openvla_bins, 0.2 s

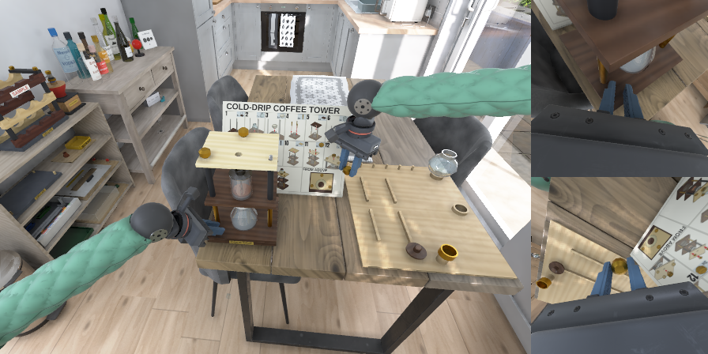R 235 -23 745, 0 75 66, -61 -53 59, 27. L -138 146 749, 54 22 81, 65 50 -57, 16. Base. Camera 646, 0 -75 -66

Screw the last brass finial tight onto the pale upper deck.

107 121 108 127 106 109 47 128 128 128 128 128 128 37 128 128 128
